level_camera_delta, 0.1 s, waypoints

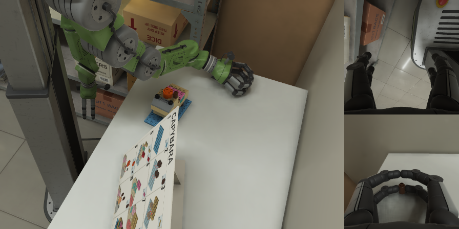R 341 982 913, 92 31 -25, -26 0 -97, 0, tips 18 -8 130, 18 4 130, -18 13 131, -18 -13 131. L -289 1331 1084, -9 99 12, 8 13 -99, 126, tips 18 74 147, 18 -74 147, -18 -74 147, -18 74 147. Base. Camera 1815, 5 79 61, 100 -6 0

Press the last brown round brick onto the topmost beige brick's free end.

R499504501500500501500t500501499i500497498m500497498r500503498 L501500500 B500500500
